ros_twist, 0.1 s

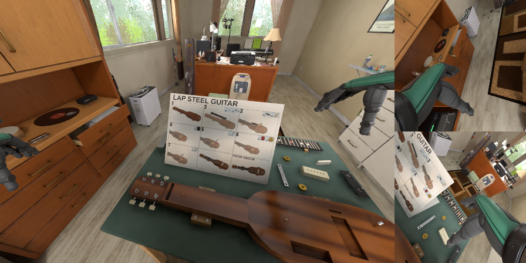R 460 -391 1098, 0 -1 -100, 98 22 0, 96, tips 15 -12 123, 21 106 124, 4 106 125, -13 107 122, -28 104 102. L 364 452 1009, 1 -1 -100, -88 -47 0, 96, tips 15 12 123, 21 -106 124, 4 -106 125, -13 -107 122, -28 -104 102. Base. Head 0 30. Camera 153 0 1291, 79 0 -62, 0 -100 0

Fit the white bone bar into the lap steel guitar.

right_twist: {linear: {x: 0.042, y: -0.028, z: -0.035}, angular: {x: -0.02, y: -0.02, z: 0.01}}
right_gripper: {position: 0.096}
right_thumb: {thumb_x: 0.000, thumb_y: 0.000, thumb_z: 0.000}
right_index: {index_x: 0.000, index_y: 0.000, index_z: 0.000}
right_middle: {middle_x: 0.000, middle_y: 0.000, middle_z: 0.000}
right_ring: {ring_x: 0.000, ring_y: 0.000, ring_z: 0.000}
right_little: {little_x: 0.000, little_y: 0.000, little_z: 0.000}
left_twist: {linear: {x: 0.000, y: 0.000, z: 0.000}, angular: {x: 0.00, y: 0.00, z: 0.00}}
left_gripper: {position: 0.096}
left_thumb: {thumb_x: 0.000, thumb_y: 0.000, thumb_z: 0.000}
left_index: {index_x: 0.000, index_y: 0.000, index_z: 0.000}
left_middle: {middle_x: 0.000, middle_y: 0.000, middle_z: 0.000}
left_ring: {ring_x: 0.000, ring_y: 0.000, ring_z: 0.000}
left_little: {little_x: 0.000, little_y: 0.000, little_z: 0.000}
cmd_vel: {linear: {x: 0.000, y: 0.000}, angular: {z: 0.00}}
head: {pan: 0.00, tilt: 0.00}
